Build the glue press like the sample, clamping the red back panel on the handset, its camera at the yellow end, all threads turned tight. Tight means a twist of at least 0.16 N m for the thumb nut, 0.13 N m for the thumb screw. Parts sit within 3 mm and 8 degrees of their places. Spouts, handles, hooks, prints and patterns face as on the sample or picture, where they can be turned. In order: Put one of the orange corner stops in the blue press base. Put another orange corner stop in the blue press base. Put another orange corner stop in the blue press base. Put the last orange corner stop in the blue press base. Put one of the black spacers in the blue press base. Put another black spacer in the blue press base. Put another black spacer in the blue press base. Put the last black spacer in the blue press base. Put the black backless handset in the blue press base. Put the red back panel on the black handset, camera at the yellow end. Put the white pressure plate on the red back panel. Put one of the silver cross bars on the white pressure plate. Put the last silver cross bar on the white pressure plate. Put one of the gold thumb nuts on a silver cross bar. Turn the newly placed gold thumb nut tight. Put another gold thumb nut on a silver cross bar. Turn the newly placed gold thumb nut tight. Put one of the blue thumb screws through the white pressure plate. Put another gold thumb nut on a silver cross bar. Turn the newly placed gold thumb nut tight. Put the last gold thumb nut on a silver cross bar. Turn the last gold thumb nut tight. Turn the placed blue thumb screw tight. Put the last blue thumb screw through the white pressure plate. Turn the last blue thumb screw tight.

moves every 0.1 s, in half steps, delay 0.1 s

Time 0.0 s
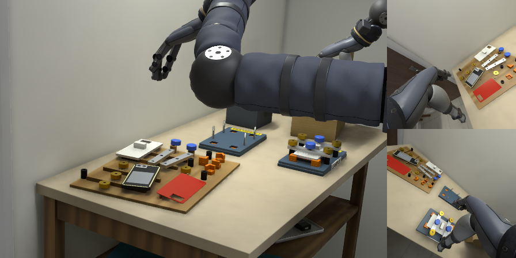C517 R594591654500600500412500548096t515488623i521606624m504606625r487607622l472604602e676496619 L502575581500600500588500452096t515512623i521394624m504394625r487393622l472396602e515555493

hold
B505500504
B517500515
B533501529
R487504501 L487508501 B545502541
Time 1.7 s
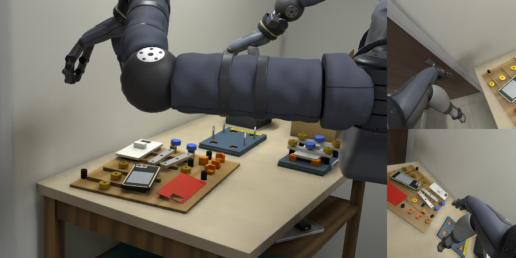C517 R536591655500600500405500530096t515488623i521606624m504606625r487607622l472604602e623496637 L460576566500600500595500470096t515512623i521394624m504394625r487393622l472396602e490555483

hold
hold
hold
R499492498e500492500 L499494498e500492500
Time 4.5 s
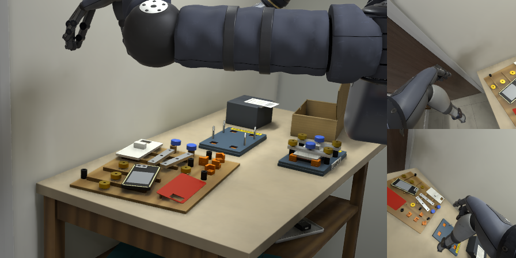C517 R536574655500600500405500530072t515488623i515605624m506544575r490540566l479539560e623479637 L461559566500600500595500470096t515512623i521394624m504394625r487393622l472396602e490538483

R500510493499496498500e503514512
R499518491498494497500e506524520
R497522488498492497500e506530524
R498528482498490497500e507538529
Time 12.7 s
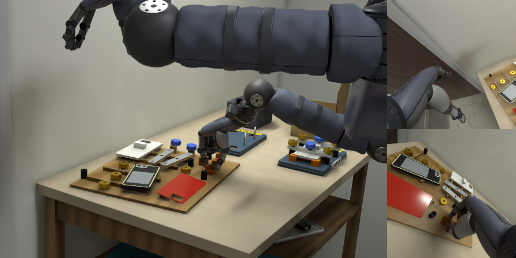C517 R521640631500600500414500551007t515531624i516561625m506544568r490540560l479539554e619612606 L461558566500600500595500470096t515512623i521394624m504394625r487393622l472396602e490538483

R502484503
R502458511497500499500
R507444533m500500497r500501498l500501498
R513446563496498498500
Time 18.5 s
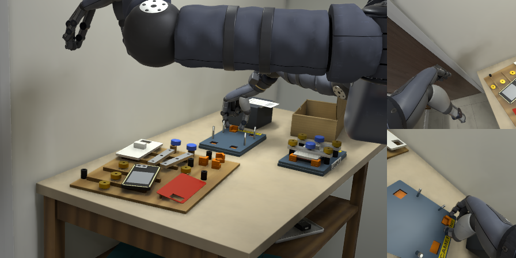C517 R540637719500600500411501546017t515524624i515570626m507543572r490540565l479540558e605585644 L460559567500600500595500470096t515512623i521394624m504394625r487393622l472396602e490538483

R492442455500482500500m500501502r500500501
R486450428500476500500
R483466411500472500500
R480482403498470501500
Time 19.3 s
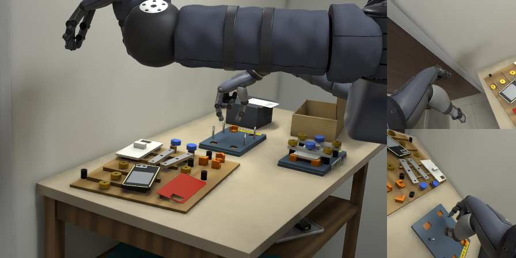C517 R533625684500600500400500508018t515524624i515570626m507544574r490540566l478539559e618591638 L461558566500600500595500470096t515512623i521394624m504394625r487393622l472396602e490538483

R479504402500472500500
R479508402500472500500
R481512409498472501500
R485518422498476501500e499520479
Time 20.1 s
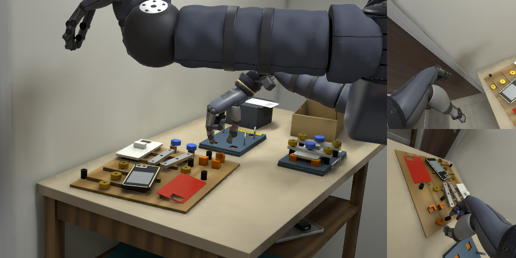C517 R527632655500600500403500478018t515524624i515570626m507544574r490540566l478539559e620598631 L461558566500600500595500470096t515512623i521394624m504394625r487393622l472396602e490538483

R499506496500498500500
hold
hold
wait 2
R500506500
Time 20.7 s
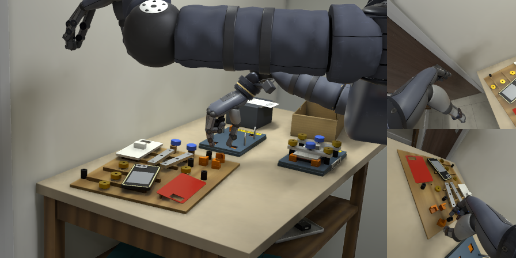C517 R527632654500600500403500477018t515524624i515570626m507544574r490540566l478539559e620598631 L461558566500600500595500470096t515512623i521394624m504394625r487393622l472396602e490538483

R500514500
R500520500
R500522500
R500522500
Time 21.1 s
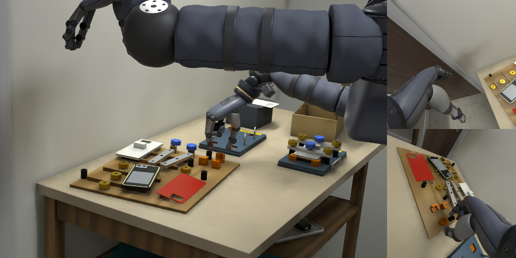C517 R527636655500600500403500477018t515524624i515570626m507544574r490540566l478539559e620599629 L461558566500600500595500470096t515512623i521394624m504394625r487393622l472396602e490538483

R500520500
R501514502
R501508502
R500504500
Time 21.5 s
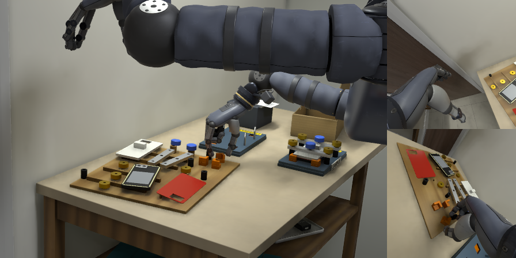C517 R527640655500600500403500477018t515524624i515570626m507544574r490540566l478539559e620599629 L461558566500600500595500470096t515512623i521394624m504394625r487393622l472396602e490538483

hold
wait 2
Rt500504500i500493499
hold
Rt500504500i500494500
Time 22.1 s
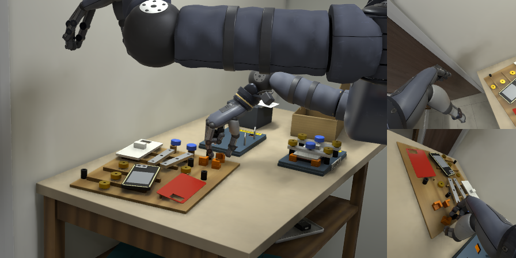C517 R527640655500600500403500477014t515526624i515566625m507544574r490540566l478539559e620599629 L461558566500600500595500470096t515512623i521394624m504394625r487393622l472396602e490538483

Rt500504500i500496500
Ri500496500
Rt500504500i501495500
Rt500502499i500497499
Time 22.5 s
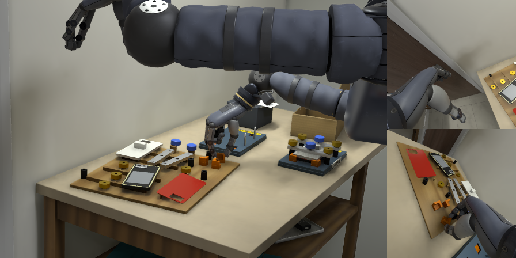C517 R527640655500600500403500477008t515529624i515562626m507544574r490540566l478539559e620599629 L461558566500600500595500470096t515512623i521394624m504394625r487393622l472396602e490538483

Rt500506498i501493497m500500498r500500498l501500499
Rt501511497i502489496m500500497r500500497l501500497
Rm500500497
Rm500500497r500500497l501500497
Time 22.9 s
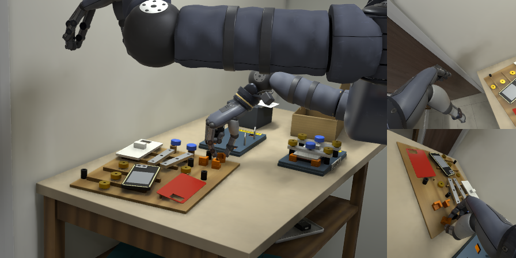C517 R527640655500600500403500477007t515530624i516560625m507544572r490540563l479539557e620599629 L461558566500600500595500470096t515512623i521394624m504394625r487393622l472396602e490538483

Ri501490497m500500497r500500497
Rm500500497l500501498
Rm500500497r500501497l500500498
hold
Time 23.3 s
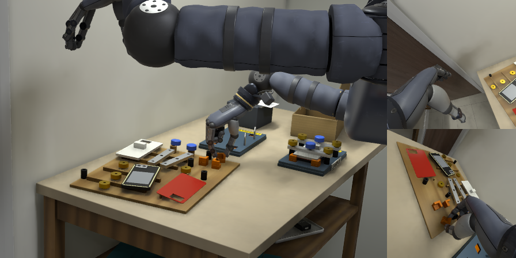C517 R527640655500600500403500477007t515530624i516560625m507544568r490540560l479540554e620599629 L461558566500600500595500470096t515512623i521394624m504394625r487393622l472396602e490538483

R501482502500504500500m500500497r500501497l500501498
R504454507498508501500
R512434526497516502500m500500497r500501498l500501498
R526432550495524503500
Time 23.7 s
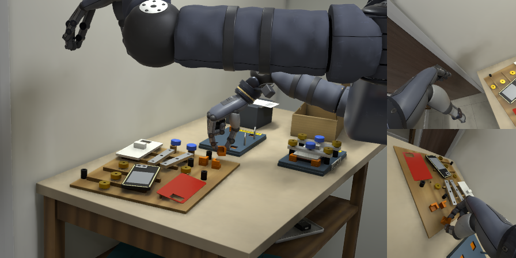C517 R528631657499600499401499483007t515530624i516560625m507544565r490541557l478541552e621598631 L460559566500600500595500470096t515512623i521394624m504394625r487393622l472396602e490538483

R535444572493528504500
R544462589492530505500m500501499r500501499l500501499
R548480595494530506500e510492505
R549492597494530506500
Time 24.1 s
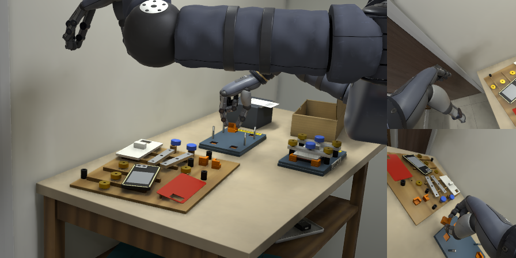C517 R537622675494600495400494505008t515530624i516560625m507545563r490542556l478542551e625594633 L461558567500600500595500470096t515512623i521394624m504394625r487393622l472396602e490538483

R549500597494530506500
R547500598497530507500
R546504596497532507500
R546508596497532507500
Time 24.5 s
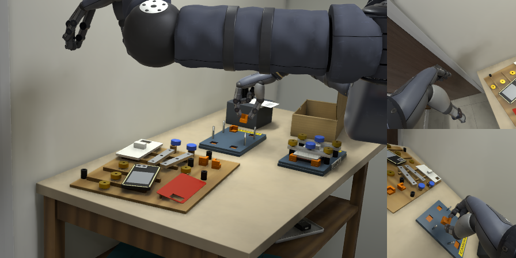C517 R547623696487599493405489529008t515530624i516560625m507545563r490542556l478542551e625592635 L461558566500600500595500470096t515512623i521394624m504394625r487393622l472396602e490538483

R544522589499528506500
R538542573499526506500
R526550550499518503500
R511546521501508502500
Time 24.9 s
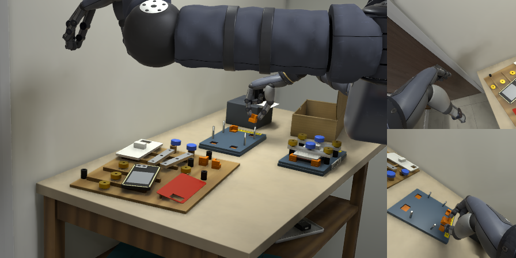C517 R555630712481598493412486546008t515530624i516560625m507545563r490542556l478542551e622591637 L461558567500600500595500470096t515512623i521394624m504394625r487393622l472396602e490538483

R502536503
R498526497
R499514498
hold
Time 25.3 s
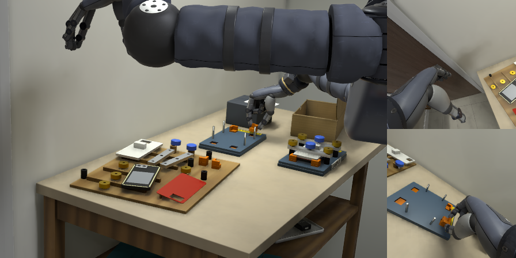C517 R555636713481598494413486546008t515530624i516560625m507545563r490542556l478542551e621592636 L461558566500600500595500470096t515512623i521394624m504394625r487393622l472396602e490538483

hold
hold
R499500498
hold
hold
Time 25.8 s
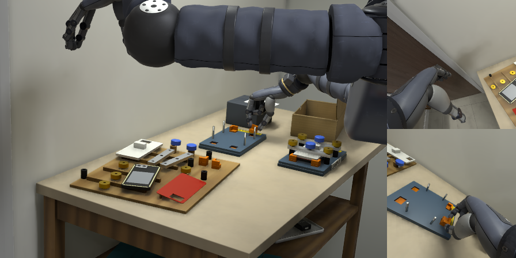C517 R555636713481598494413486546008t515530624i516560625m507545563r490542556l478542551e621593636 L461558566500600500595500470096t515512623i521394624m504394625r487393622l472396602e490538483

hold
R500500500
R498504501497500499500
R498506501497498499500
R500508500
R501506502
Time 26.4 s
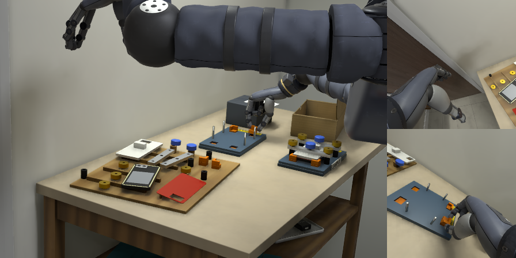C517 R555637713481598493412487546008t515530624i516560625m507545563r490542556l478542551e620592637 L461558566500600500595500470096t515512623i521394624m504394625r487393622l472396602e490538483

R503504501
R503500501501500497500t502511497i501491497r499501500
R499502498502500492500
R496502498505500485500
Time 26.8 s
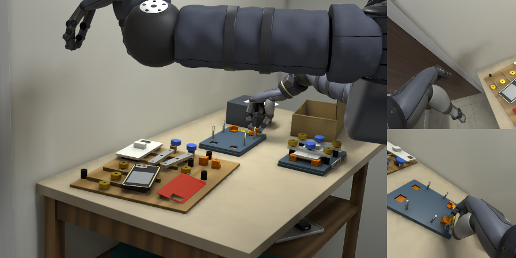C517 R555638713483598493412488546008t515530624i516560625m507545563r490543556l478542551e620592637 L461558566500600500595500470096t515512623i521394624m504394625r487393622l472396602e490538483

R493504497507500481500
R493504497507500481500
R493504497505500482500
R494502499504500488500
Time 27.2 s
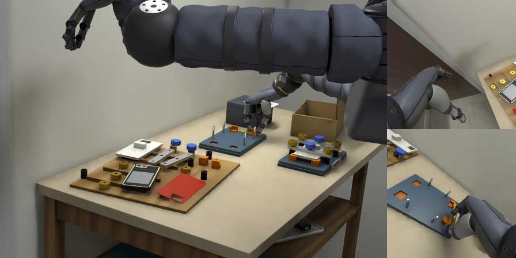C517 R554639713496600497411498545007t516531624i515561625m507545563r489543556l478542551e619591638 L461558566500600500595500470096t515512623i521394624m504394625r487393622l472396602e490538483

hold
R500500500502500499500
hold
hold
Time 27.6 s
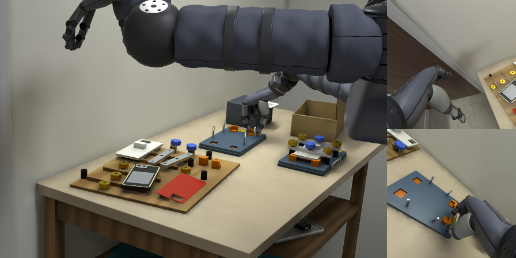C517 R554639713500600499411501545007t516530624i516561625m507545563r489543556l478542551e619590639 L461558566500600500595500470096t515512623i521394624m504394625r487393622l472396602e490538483

Rt501505499i501495499
Rt499500500i500499500
Rt500498500i500501500
Rt500497500i500503500
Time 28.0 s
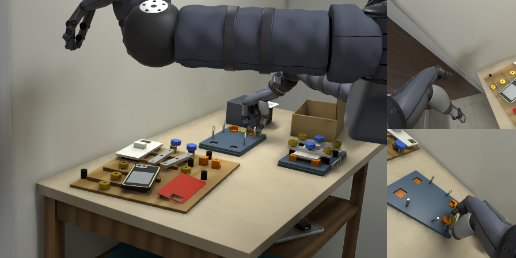C517 R554640713500600499411501545009t515529624i515562626m507545563r489543556l478542551e619590638 L461558566500600500595500470096t515512623i521394624m504394625r487393622l472396602e490538483

Rt501497500i500504500
Rt500495500i500506500m500500502r500499502l500499501
Rt500497500i500505500m500499506r500500504l501497503
Rt499498500m500498507r500499504l500499504
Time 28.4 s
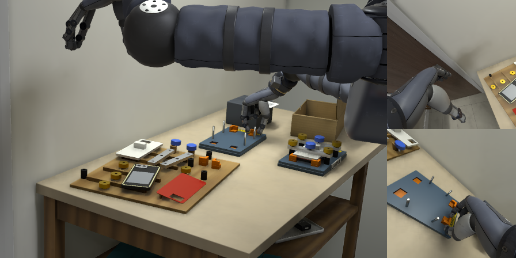C517 R554640713500600499411501545016t516525624i515567625m507545564r490542557l478541551e619590639 L461558566500600500595500470096t515512623i521394624m504394625r487393622l472396602e490538483

Ri500502500m499499507r501497504l501499503
Rm499500505r501498504l501499506
R498486497500506500500m500500502r500499505
R496458491500514500500m500500502
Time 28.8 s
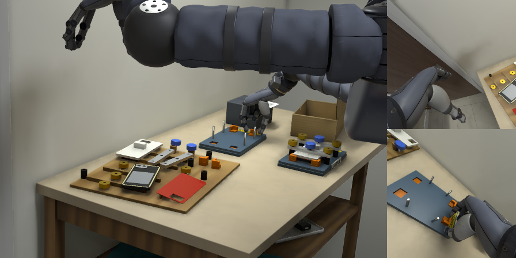C517 R554639713500600499411501546018t515524624i516570625m506544573r490540563l479539557e620590638 L461558566500600500595500470096t515512623i521394624m504394625r487393622l472396602e490538483

R489444476500522500500
R481448460500532500500r500500501
R472462446500536500500
R465474439499538498500
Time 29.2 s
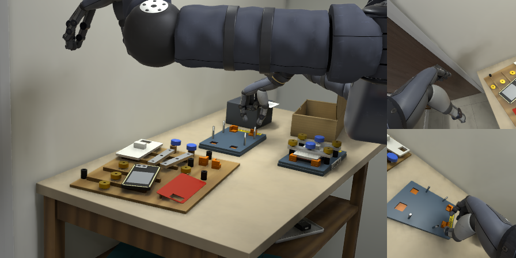C517 R551629707500600500422500562018t515524624i516570625m506543574r490540566l479539559e623593635 L461558566500600500595500470096t515512623i521394624m504394625r487393622l472396602e490538483

R465484435499538498500
R465490435500538500500
R465496435500538500500
R465498435500538500500
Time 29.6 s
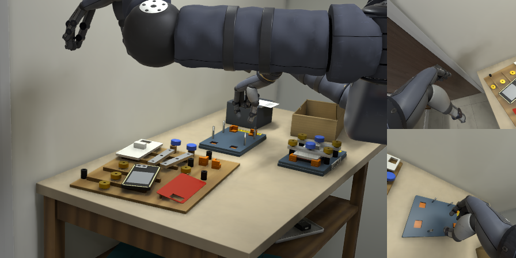C517 R543626693500600500442501582018t515524624i516570625m506543574r490540566l479539559e619600627 L461559566500600500595500470096t515512623i521394624m504394625r487393622l472396602e490538483

R465498435500538500500
R465500435500538500500
R465500435500538500500
R466500434500538500500
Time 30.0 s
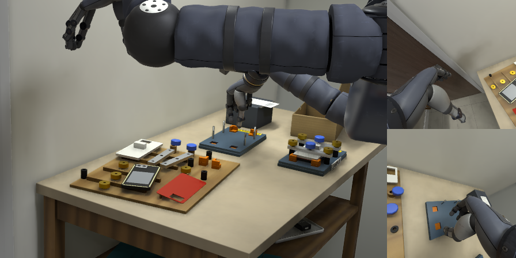C517 R535625678500600500468500595018t515524624i516570625m506543574r490540566l479539559e609607619 L461558566500600500595500470096t515512623i521394624m504394625r487393622l472396602e490538483

R466500434499536498500
R465500435499536498500
R465502435500538500500
R465506435500538500500
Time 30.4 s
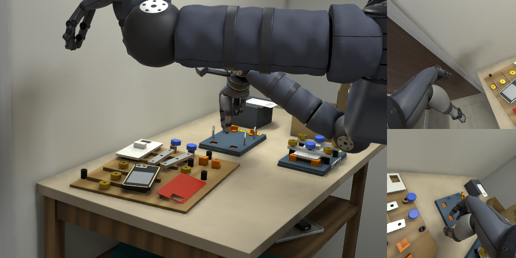C517 R528625664500600500496500600018t515524624i516570625m506543574r490540566l479539559e596611611 L461558566500600500595500470096t515512623i521394624m504394625r487393622l472396602e490538483

R465508435499538498500
R465512435499536498500
R471518445500532500500
R479524461500524500500
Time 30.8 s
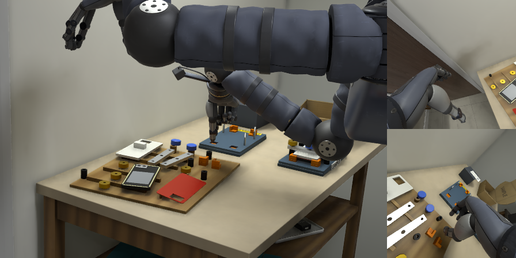C517 R520628650500600500524500597018t515524624i516570625m506543574r490540566l479539559e584612600 L461558566500600500595500470096t515512623i521394624m504394625r487393622l472396602e490538483

R489524476500516500500
R493518486500510500500
R496510493500506500500
hold
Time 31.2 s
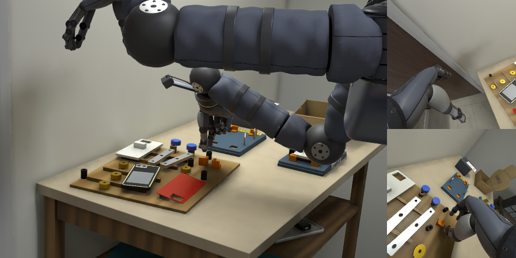C517 R518632645500600500535500594018t515524624i516570625m506543574r490540566l479539559e581612597 L461558566500600500595500470096t515512623i521394624m504394625r487393622l472396602e490538483

hold
hold
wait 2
R500508500
R500516500
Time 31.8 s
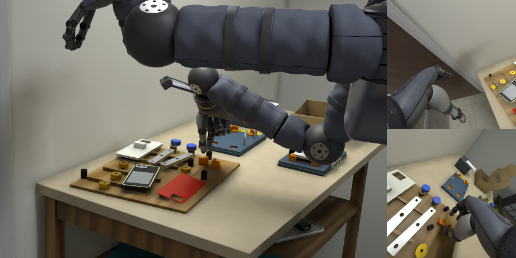C517 R518632645500600500536500593018t515524624i516570625m506543574r490540566l479539559e581612596 L461558566500600500595500470096t515512623i521394624m504394625r487393622l472396602e490538483

R500522500499502498500
R501522502
R501520502
R500520500
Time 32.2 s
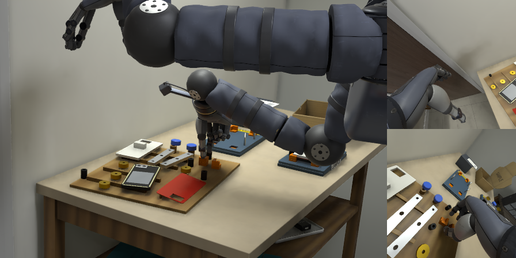C517 R518637645501600500536500593018t515524624i516570625m506543574r490540566l479539559e582612596 L461559566500600500595500470096t515512623i521394624m504394625r487393622l472396602e490538483

R500516500
R500510500
hold
hold
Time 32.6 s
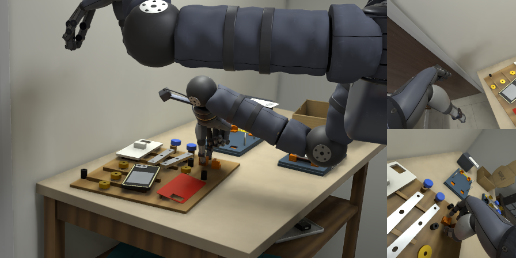C517 R518640645500600500536500593018t515524624i516570625m506543574r490540566l479539559e582612595 L461558566500600500595500470096t515512623i521394624m504394625r487393622l472396602e490538483

hold
Rt500505500i499495500
hold
Ri500495500
Rt500504500i501494500
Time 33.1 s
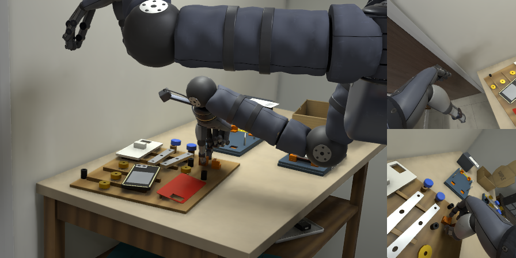C517 R518640645500600500536500593011t515528624i515565626m506543574r490540566l479539559e582612595 L461558566500600500595500470096t515512623i521394624m504394625r487393622l472396602e490538483

Rt500504500i501494500
Rt500504500i500494500
Rt500502499i500497499
Rt501506498i501493497m500500499r500500499l500501499
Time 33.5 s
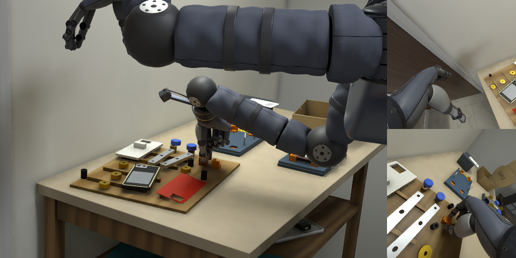C517 R518640645500600500536500593008t515530625i515562626m506543574r490540566l479539559e582612595 L461558566500600500595500470096t515512623i521394624m504394625r487393622l472396602e490538483

Rt501510497i502489496m500500497r500500497l501500497
Rt501512497l501500497
Rm500500497r500500497l501500497
Rm500500497r500500497l501500497
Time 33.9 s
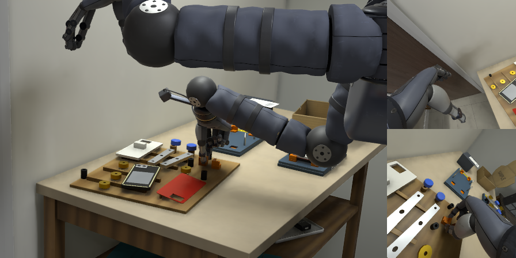C517 R518640645500600500536500593007t515531624i516561625m506544571r490540563l479539556e582612595 L461558566500600500595500470096t515512623i521394624m504394625r487393622l472396602e490538483

Rm500500497
Rm500500497r500500497l500500498
hold
R503484505m500500497r500501497l500501498
R508458512502502496500
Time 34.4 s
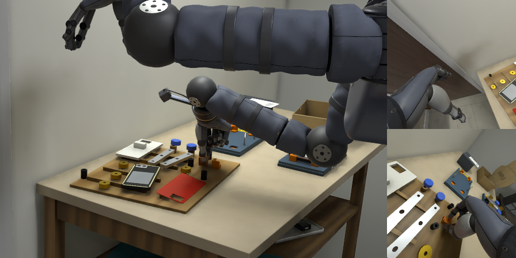C517 R518640645501600500536500593007t515531624i516561625m506544567r490540559l479539553e582612595 L461558566500600500595500470096t515512623i521394624m504394625r487393622l472396602e490538483

R520446535503504493500m500500497e494488535
R536454562503506491500r499501499l500501499e502486551
R549472583504508488500e510488551
R555488591506508487500m500501498r500501499e507492533
